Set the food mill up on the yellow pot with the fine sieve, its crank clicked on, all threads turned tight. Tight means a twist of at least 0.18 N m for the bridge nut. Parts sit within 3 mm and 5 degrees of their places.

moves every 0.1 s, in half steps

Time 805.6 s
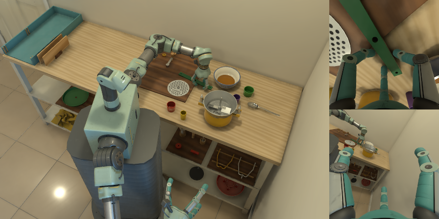C552 R518757360548510587587503452142t500418647i571541647m429541647e450807318 L552851578500600500557500582047t500532647i527484646m472484647e484783594

hold
hold
Lt500494501i497502500m503502500
Lt500496502
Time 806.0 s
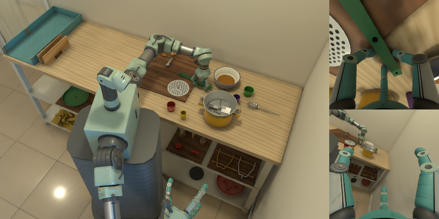C552 R518757360548510587587503452142t500418647i571541647m429541647e449807318 L552851578500600500557500582044t500529647i526485646m473485646e484783594

Lt500496502
Lt500495501
Lt500494500
Lt500493500
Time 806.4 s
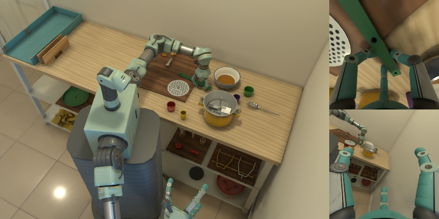C552 R518757360548510587587503452142t500418647i571541647m429541647e449807318 L552851578500600500557500582039t500525649i524486646m475485647e484783594

Lt500494500m501501500
Lt500493500
Lt500491499i501501501m502504500
Lt500489497i501502501m502506499
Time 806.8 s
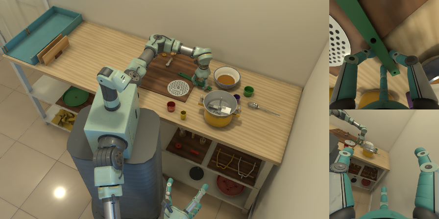C552 R518757360548510587587503452142t500418647i571541647m429541647e449807318 L552851578500600500557500582038t500522651i525484647m475484647e484783594

Lt500485494i501504501m503508499
Lt500485494i501506500m503509498
hold
Lt500488495i499503498m500503499
L498490501t500486494i501504498
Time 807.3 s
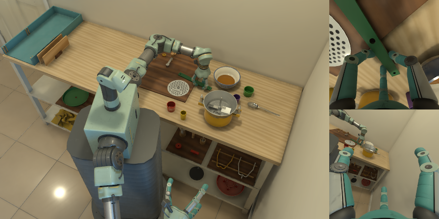C552 R518757360548510587587503452142t500418647i571541647m429541647e449807318 L552851578500600500557500582038t500520649i525483647m475482647e484783594

L498478501i502506498
L499456498t500485493i500508498m500504499
L500434496i498509498
L505410485t500485493i497510498m500504499
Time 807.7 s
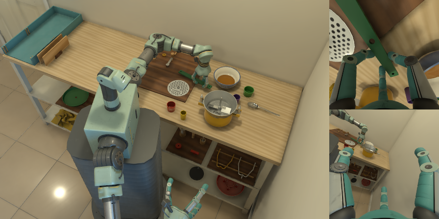C552 R519757360548510587587503452142t500418647i571541647m429541647e449807318 L552845577500600500557500582038t500518648i525482646m476479647e484782594

L510388470500498500500
L519378450500496500500
L530378428500494500500
L539390410498492501500
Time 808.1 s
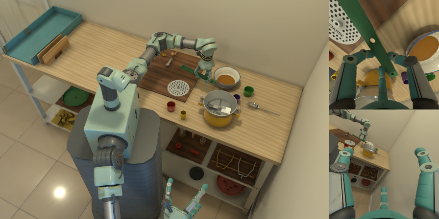C552 R518757360548510587587503452142t500418647i571541647m429541647e449807318 L556827570500600500555500584038t500517648i526482646m476479646e488779593

L545402395498490501500
L548416385498490501500
L552426377498490501500e596466442
Re502502499 L553438375498490501500e595460434
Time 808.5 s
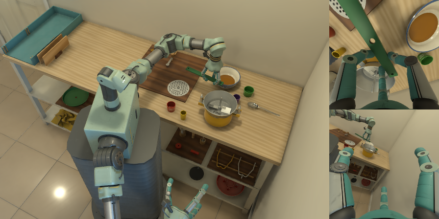C552 R519757360548510587587504452142t500418647i571541647m429541647e449807318 L564814552500600499550501586038t500517648i526482646m476479646e502776585

L555446370498488501500e594458426
L556456367497488499500e595468417
L557464365497488499500e592470409
L557476369497488499500e588474404
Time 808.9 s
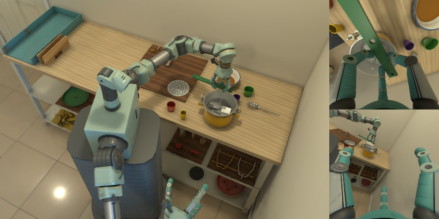C552 R519757360548510587587503452142t500418647i571541647m429541647e450807318 L573808531500600497545502589038t500517648i526482646m476478646e517770573

L555484374498488501500
L547492392498490501500
L534504416497492499500
L521508447
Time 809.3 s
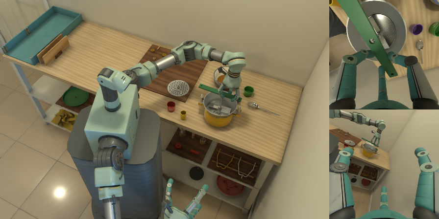C552 R519757359548510587587504452142t500418647i571541647m429541647e450807318 L581807514499600497540503592038t500517648i526482646m476478646e528767560

hold
hold
hold
L498498501
hold
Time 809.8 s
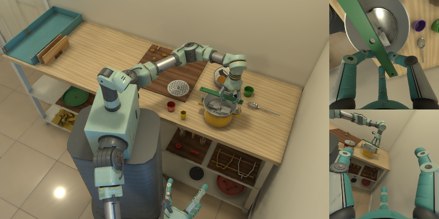C552 R518757360548510587587503452142t500418647i571541647m429541647e450807318 L582808512500600496539503592038t500517648i526482646m476478646e529768557

hold
L501504504499494503500
L505512507500490504500
L505520507500488504500
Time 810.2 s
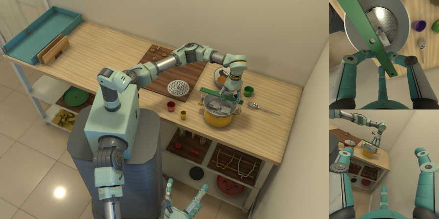C552 R518757359548510587587504452142t500418647i571541647m429541647e450807318 L582808512499600496537504593038t500517648i526482646m476478646e529769557

L504524505500490504500
L501526504
L501528504
L499528503
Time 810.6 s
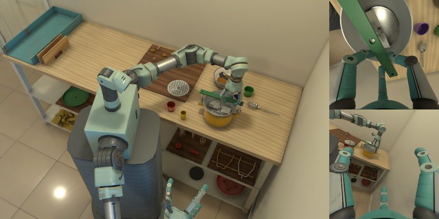C552 R519757359548510587587504452142t500418647i571541647m429541647e450807318 L583813512497600496533505594038t500517648i526482646m476478646e530771556

L499528503
L496528501
L497526503
L497526503
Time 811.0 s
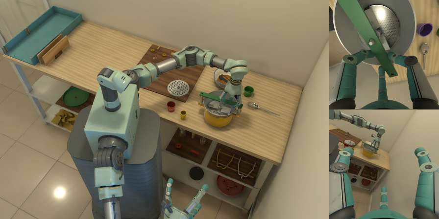C552 R518757359548510587587504452142t500418647i571541647m429541647e450807318 L583817512498600496533505594038t500517648i526482646m476478646e530774557

L499526503
L498518501
hold
hold
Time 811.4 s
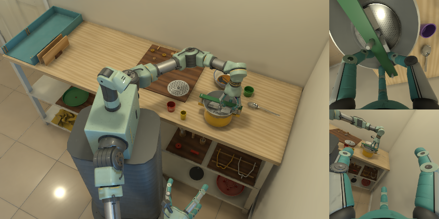C552 R519757360548510587587504452142t500418647i571541647m429541647e450807318 L583821512498600496533505594038t500517648i526482646m476478646e529777557

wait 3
L497498503
hold
hold
L496498501t500497499i498505499m500503500
L496498500502502499500t500501500i499500500m500501500
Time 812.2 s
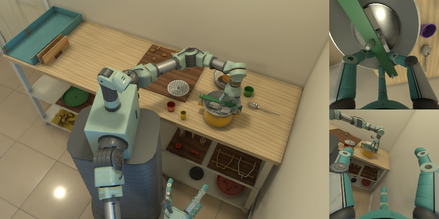C552 R518757359548510587587504452142t500418647i571541647m429541647e450807318 L583821512498600496533505594038t500518648i526482646m476478646e529777557

L495498498502504499500t500501500i501499500m499499500
L494496496504506499500t500502499i503498500m497498500
L494496496504506499500t500503499i504498500m496498500
L496496495504506499500t500511499i508497500m492498500
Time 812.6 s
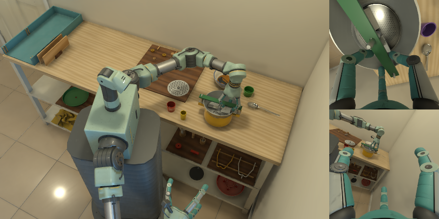C552 R519757360548510587587504452142t500418647i571541647m429541647e450807318 L582821512498600498536503593045t500522648i528480647m473477646e529776557

L496496495503506497500t500515498i505499500m494502500
L496496495t500510499i502502500m497504500
L494496496503506497500t500503499i498504500m501506500
L494496496i496504500m504505500
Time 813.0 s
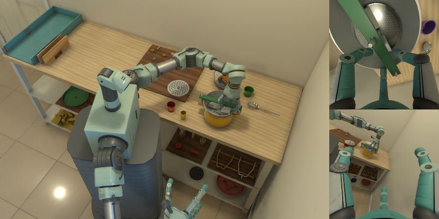C552 R518757359548510587587504452142t500418647i571541647m429541647e450807318 L582821511500600499539501592054t500533646i531482647m469481647e530776556

L495496498502504499500i496503500m504504500
hold
Lm501501500
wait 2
L499480503t500499500i498501500m502502500
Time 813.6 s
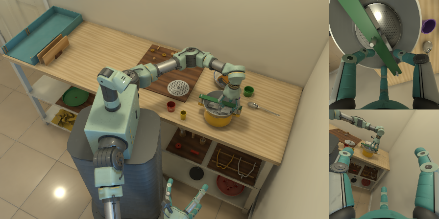C552 R518757359548510587587504452142t500418647i571541647m429541647e450807318 L582821510500600500540500592049t500533646i528484647m472484646e530775556

L499458503t500494499i492505498m508505498
L498424505499498496500t500498499i497502499m502502499
L497400510498498488500t500493498i491505497m508505497
L499394526495494470500t500501501i503498501m497498501
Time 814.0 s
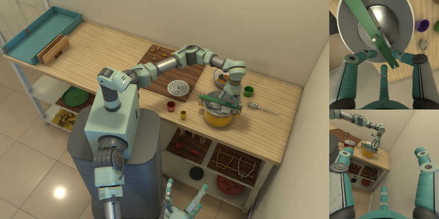C552 R519757359548510587587504452142t500418647i571541647m429541647e450807318 L582812511501600500539500592038t500529645i523487645m477487645e530770557

L499404543492490450500
L500416562489484431500i505497502
L500424577488480419500
L500416594489476414500
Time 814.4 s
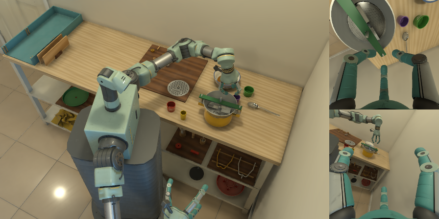C552 R518757359548510587587504452142t500418647i571541647m429541647e450807318 L583798518532595496532493595043t500530647i526485647m474485646e521769569

L496408608491474416500
L494404624495472425500
L488408637499468436500
L482422648502466450500
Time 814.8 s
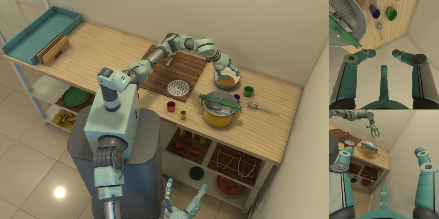C552 R518757360548510587587503452142t500418647i571541647m429541647e450807318 L584783537569572501513487598043t500530647i526485647m474485646e504773584

L474440657505464464500
L464460664505464474500
L456478665506464483500
L444490663506464489500
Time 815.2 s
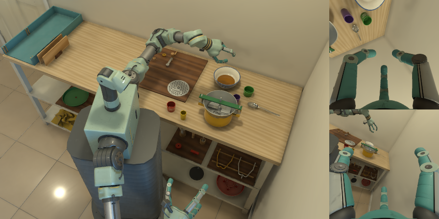C552 R519757360548510587587504452142t500418647i571541647m429541647e450807318 L580775562579559517491484598043t500530647i526485647m474485646e487772594

L435500660506464493500
L425508657505464496500
L417516654504464499500
L411522648504464499500
